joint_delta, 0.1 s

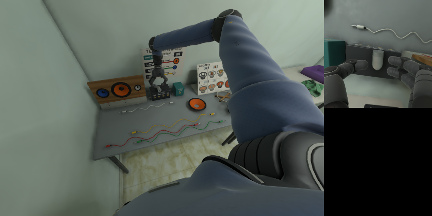R joints 104 36 -123 77 -70 18 45, 895 -357 149, -4 1 -100, 7 100 1, 47, tips 0 -36 159, 15 34 160, -15 34 160. Torso joints 751. Base. Head -25 48. Camera 130 -39 765, 61 -28 -74, -42 -91 0

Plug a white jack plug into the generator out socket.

R493499500497504497500499t500500500i500500500m500499500 E501500
